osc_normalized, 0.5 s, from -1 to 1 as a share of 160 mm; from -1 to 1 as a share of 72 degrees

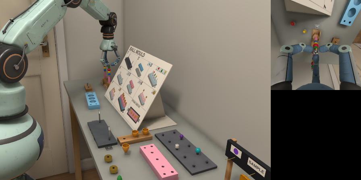R 443 425 141, -1 0 -100, -92 39 1, 19, tips 0 -18 132, 15 9 132, -15 9 133. Base. Camera 82 -896 514, 34 87 -35, 93 -36 1

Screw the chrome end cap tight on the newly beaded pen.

[0.000, 0.000, 0.000, 0.004, 0.001, 0.748, 0.88, 0.000, 0.032, 0.000, -0.020, -0.008, 0.000, 0.026, -0.020, -0.001, 0.000, 0.000, 0.000]
